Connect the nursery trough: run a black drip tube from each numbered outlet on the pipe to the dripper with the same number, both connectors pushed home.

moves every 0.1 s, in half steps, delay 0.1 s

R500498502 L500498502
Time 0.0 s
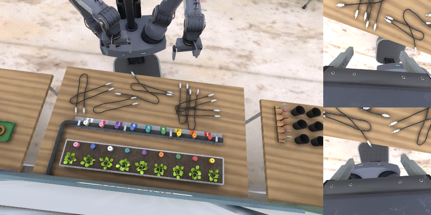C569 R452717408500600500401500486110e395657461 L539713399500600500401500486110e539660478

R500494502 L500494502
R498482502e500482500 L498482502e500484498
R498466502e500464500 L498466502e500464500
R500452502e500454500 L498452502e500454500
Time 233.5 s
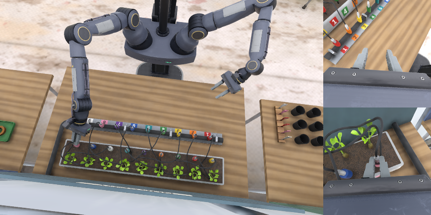C569 R398757295471569434409500541010e413680403 L580736359435570472460500592043e628665447

R501514506506500497500
R500510504
hold
hold
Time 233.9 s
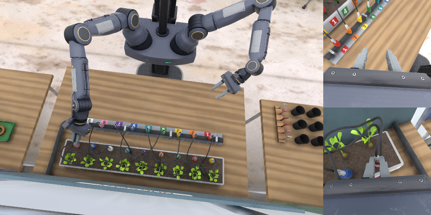C569 R398757295471570435409500541010e413680403 L580736359435571472460500592043e628665447

hold
R500502504500500500500
R500498502500500500514
R500496502
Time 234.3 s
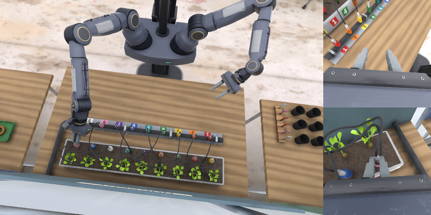C569 R398757295471570435409500541010e413680403 L580736359435571472460500592043e628665447

hold
hold
hold
hold
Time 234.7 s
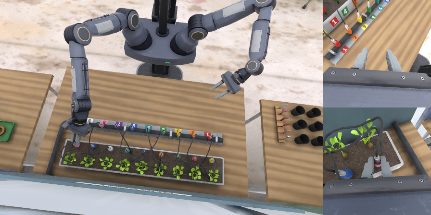C569 R398756295471570435409500541023e413679403 L580736359435571472460500592043e628665447

R501496506
R509478523
R518456546
R531438573e505424556
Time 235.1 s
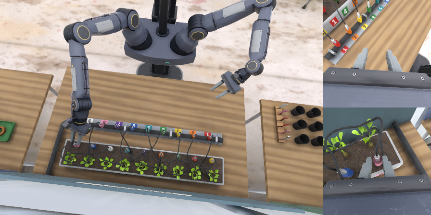C569 R399755296471570435409500541024e414677404 L580736359435571472460500592043e628665447

R539432594500496502500e505414576
R544438612507478505500
R542454614515460510500
R534470603518448514500
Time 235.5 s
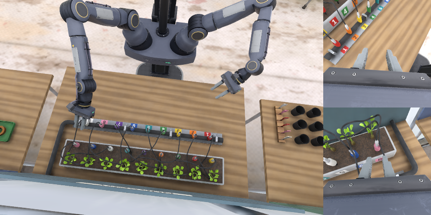C569 R407741315474570434406497534024e414659421 L580736359435571472460500592043e628665447

R527480591516442514505e468478590
R520490584514440514500e456496586
R518494582510438513500e452510586
R515496579507438511510e448522585
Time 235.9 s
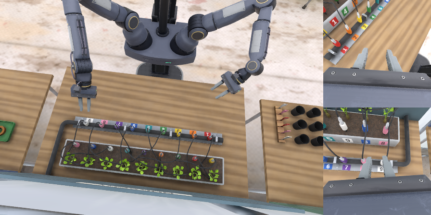C569 R413737336492576436401485494024e409652440 L580736359435571472460500592043e628665447

R513496575505438509500
R509498575502438504507
R506500588499440494500e434566592
R502498598498442484503e437582598
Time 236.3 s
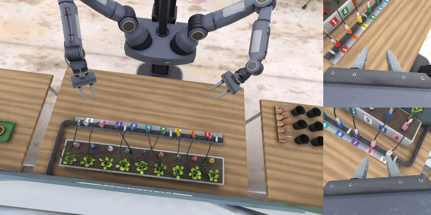C569 R416736352515579441415479451041e398659458 L580736359435571472460500592043e628665447

R500496599501452474500e444592587
R495494591504464467500e456590572
R492494571505474471500
R494494547504484481500
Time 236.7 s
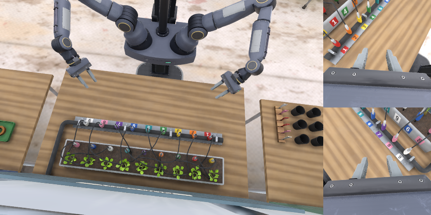C569 R416736372546574452434492425044e387675477 L580736359435571472460500592043e628665447

R497496523503492490500
R499498508
hold
hold
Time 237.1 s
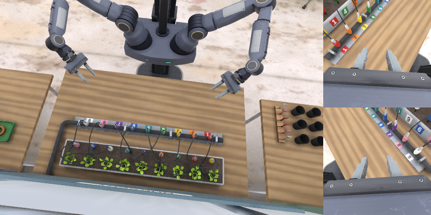C569 R415736378557571458440500420044e385681481 L580736359435571472460500592043e628665447

R500498502
hold
hold
hold
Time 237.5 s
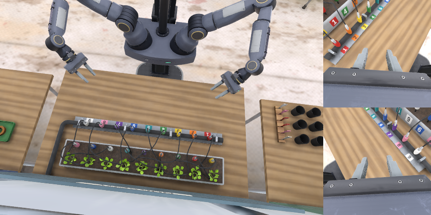C569 R415735378557571457440500420044e385681481 L580736359435571472460500592043e628665447

hold
hold
hold
hold
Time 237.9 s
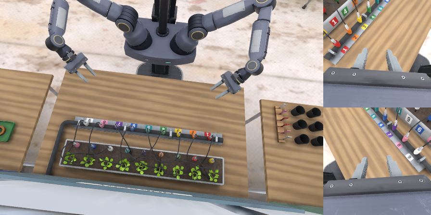C569 R415735378557571457440500420044e385681481 L580736359435571472460500592043e628665447

done
